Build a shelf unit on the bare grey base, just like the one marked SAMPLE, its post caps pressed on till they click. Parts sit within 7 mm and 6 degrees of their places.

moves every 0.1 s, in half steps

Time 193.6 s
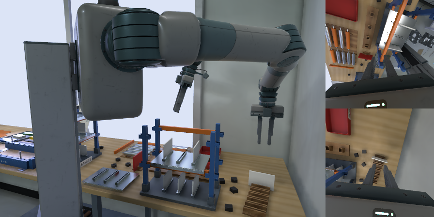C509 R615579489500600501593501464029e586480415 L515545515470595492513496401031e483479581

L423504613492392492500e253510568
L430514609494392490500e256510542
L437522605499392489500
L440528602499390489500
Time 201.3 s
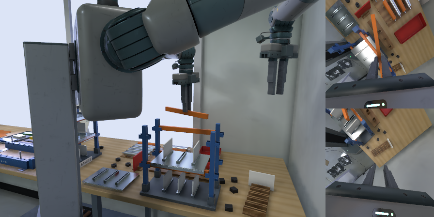C509 R604519452499600500594501533029e586440369 L529543496504600503580495560012e497467573

L505478298493552509500e667482356
L503486297495532505500e657486339
L500490299e642486326
L499494302498506501500
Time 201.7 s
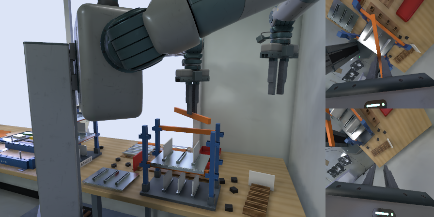C509 R604519451499600500594501533029e586440369 L530540464500600501592499540012e524463547

L499496319
L501496340
L502496376
L504494412
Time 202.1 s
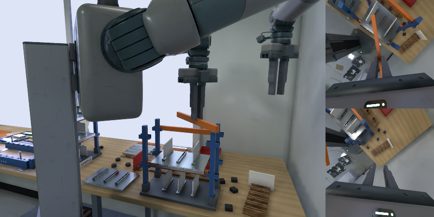C509 R604519451499600500594501533029e586440369 L531540439500600501592500539012e538462520

L502494449
hold
hold
hold
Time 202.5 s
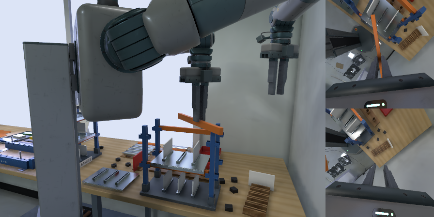C509 R604519451499600500594501533029e586440369 L531539430500600500592500539012e540462514

hold
hold
hold
hold
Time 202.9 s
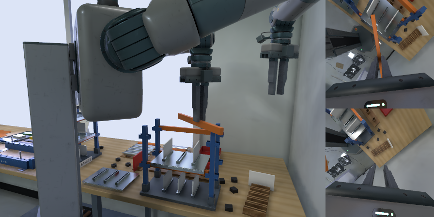C509 R604519451499600500594501533029e586440369 L531539430500600500592500539012e541462513

R495498505 L496498505
hold
hold
hold
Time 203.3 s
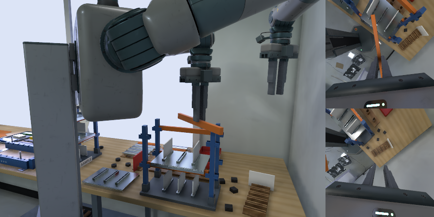C509 R604519451499600500594501533029e586440369 L531539431500600500592500539012e540462514

R496496501
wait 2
R496498501 B500499503
B498498510
B496495521
B494492533
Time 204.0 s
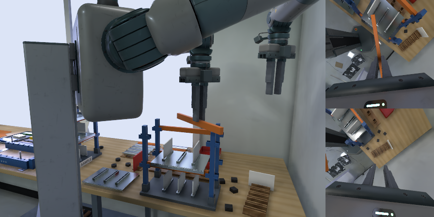C509 R603519455499600500593501536029e587440372 L531539432500600500591500542012e537462516

B493490543
B491488552
B490486560
B489484567
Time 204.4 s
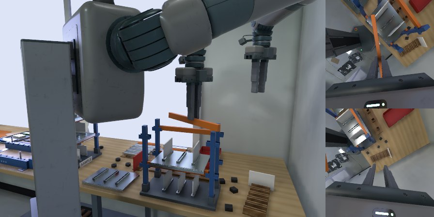C509 R594519473499600500587501550029e592440388 L527539439500600500583500555012e520462522

B489483572
B488482576
B487482577
B487482577
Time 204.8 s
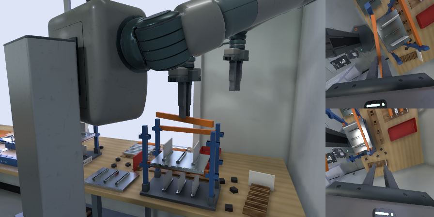C509 R577519496499600499573501568029e594440413 L519539447500600500568500573012e494462527

B488483576
B489483572
B489484567
B490486560
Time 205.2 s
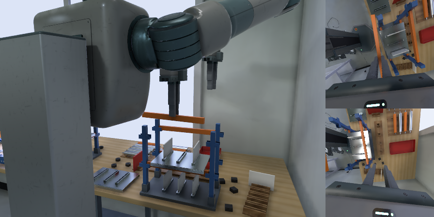C509 R556519514499600499556501583029e591440437 L510539454500600500551500586012e468462526

B492488552
B493490543
B494493533
B496495522
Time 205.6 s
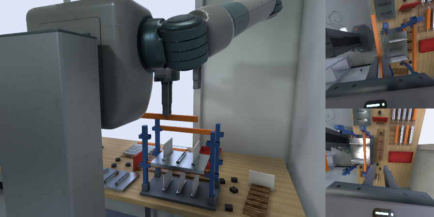C509 R542519522499600499545501590029e586440451 L504539456500600500538500592012e453462522

B499498511
hold
hold
hold
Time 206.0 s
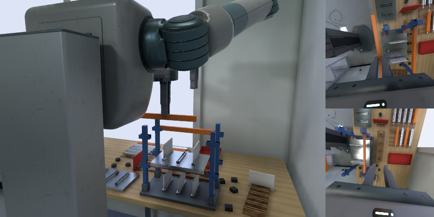C509 R540519523499600499543501590029e586440453 L503539457500600500537500593012e450462522

L497498497
hold
hold
hold
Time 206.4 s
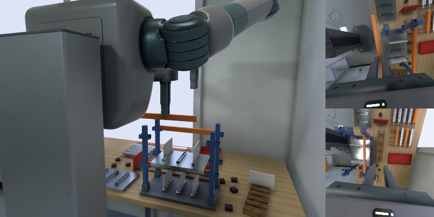C509 R540519523499600499543501590029e586440453 L503539457500600500537500593012e451462522

hold
L510516494
L522534489
L538560484
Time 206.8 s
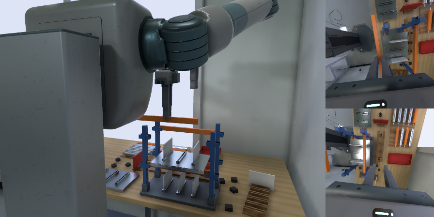C509 R539519523499600499543501590029e586440453 L505541456500600500537500593012e452464521

L549576482
L548580491
L543570504
L531552517
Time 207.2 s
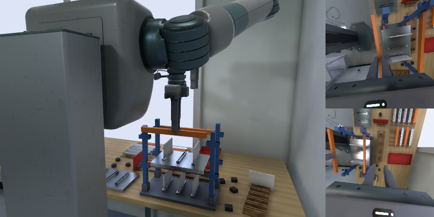C509 R540519523499600499543501590029e586440453 L514555455499600500537501593012e459473518

L518534524
L507518521
L501506511501500498500
L499500504
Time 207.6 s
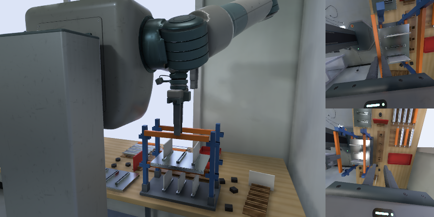C509 R539519523499600499543501590029e586440453 L516559458500600500537500593012e459476519

hold
hold
hold
L498498501
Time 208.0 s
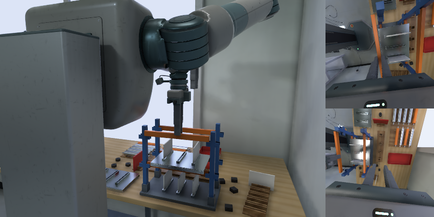C509 R540519523499600499543501590029e586440453 L516559458500600500537500593012e459476519

L499498504
L502498509500498500500
L504498509502498501500
L503498511
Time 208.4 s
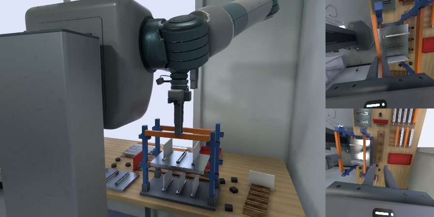C509 R540519523499600499543501590029e586440453 L517559460500600500536500593012e458476519

L503498511
L503498513
L501498513
L501498513
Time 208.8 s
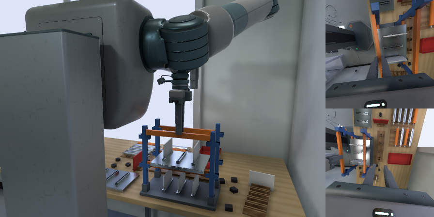C509 R540519523499600499543501590029e586440453 L518559462500600501536500593012e458476519

L501498513
L501500511
L502502509
L501506504
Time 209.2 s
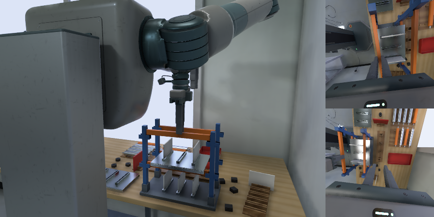C509 R540519523499600499543501590029e586440453 L518559464500600501536500593012e457477520

L499510502
L498512499
L496512499
L497512497
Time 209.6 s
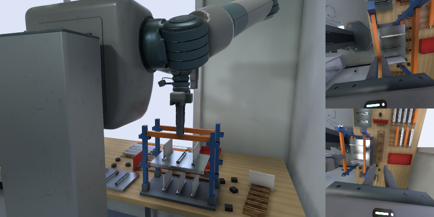C509 R540519523499600499543501590029e586440453 L518561465500600501536499593012e457478520

L497512497
L499512498
L498512499
L496510499
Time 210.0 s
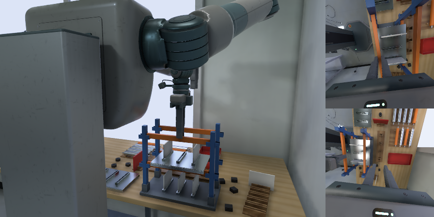C509 R540519523499600499543501590029e586440453 L518563464499600501536499593012e457479520

hold
L496498499
hold
hold
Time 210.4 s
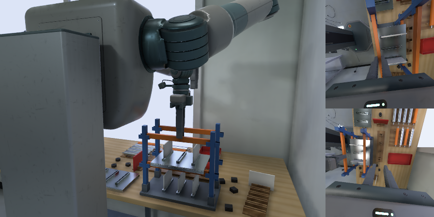C509 R540519523499600499543501590029e586440453 L518563464500600501536499593012e457479520

hold
hold
hold
L497498497500500500519
hold
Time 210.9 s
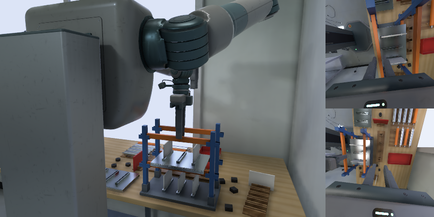C509 R540519523499600499543501590029e586440453 L518563464499600501536499593023e457480520

hold
L498498499
hold
L496480499
L496460499
L490452507500496500500
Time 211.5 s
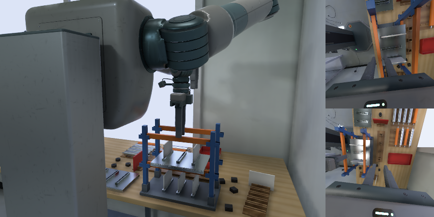C509 R540519523499600499543501590029e586440453 L518561465499600501536500593031e457478520

L478458519500492500500
L453474549501480504500
L426490579502468509500
L396506604503454513500
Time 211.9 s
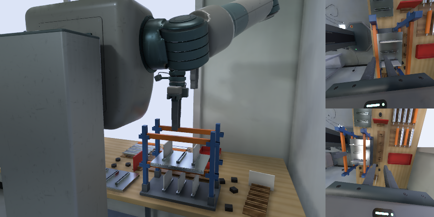C509 R540519523499600499543501590029e586440453 L513556471497600501527500596031e450474524

L374520616502444515500
L360536614501434519500
L352552604498428520500e358526541
L351570587496422522500e365538531
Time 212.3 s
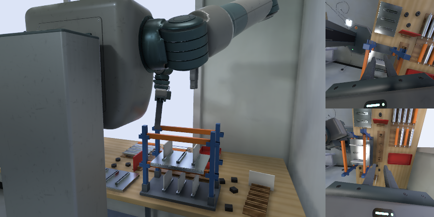C509 R539519523499600499543501590029e586440453 L491561490488599498492501600031e428476532

L351586571495420524500
L354602553492418523500
L358614541490420522500
L364620534488422520500
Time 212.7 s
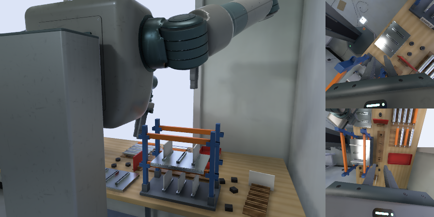C509 R539519523499600499543501590029e586440453 L468577501479597486448501585031e405486535

L369626530487424517500
L375628529487428515500
L382630529486432513500e387574473
L399622528489444509500e411568471
